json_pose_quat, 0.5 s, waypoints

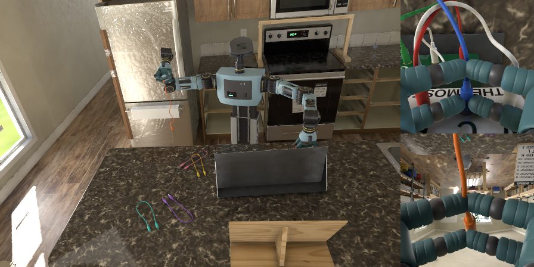R 479 -364 485, 79 22 -58, -26 96 0, 0, tips 19 -4 108, 19 5 108, -19 4 105, -19 -6 105. L 554 478 173, -2 0 -100, -31 95 1, 0, tips 19 4 108, 19 -6 108, -19 -9 107, -19 9 107. Base. Camera 1910 434 1146, -78 -32 -54, -33 94 -8
{"right": {"position": [0.479, -0.364, 0.485], "rotation": [0.456, -0.118, 0.880, 0.061], "gripper": 0.000, "thumb": [0.019, -0.004, 0.108], "index": [0.019, 0.005, 0.108], "middle": [-0.019, 0.004, 0.105], "ring": [-0.019, -0.006, 0.105]}, "left": {"position": [0.554, 0.478, 0.173], "rotation": [0.012, 0.155, -0.988, -0.002], "gripper": 0.000, "thumb": [0.019, 0.004, 0.108], "index": [0.019, -0.006, 0.108], "middle": [-0.019, -0.009, 0.107], "ring": [-0.019, 0.009, 0.107]}, "base": [0.000, 0.000, 0.000]}

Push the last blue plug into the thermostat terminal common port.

{"right": {"gripper": 0.001, "thumb": [0.019, 0.008, 0.097], "index": [0.019, -0.013, 0.090], "middle": [-0.019, -0.009, 0.093], "ring": [-0.019, 0.008, 0.093]}, "left": {"position": [0.553, 0.477, 0.171], "rotation": [0.017, 0.155, -0.988, -0.001], "gripper": 0.035, "thumb": [0.019, 0.026, 0.109], "index": [0.019, -0.027, 0.111], "middle": [-0.019, -0.030, 0.110], "ring": [-0.019, 0.030, 0.110]}}
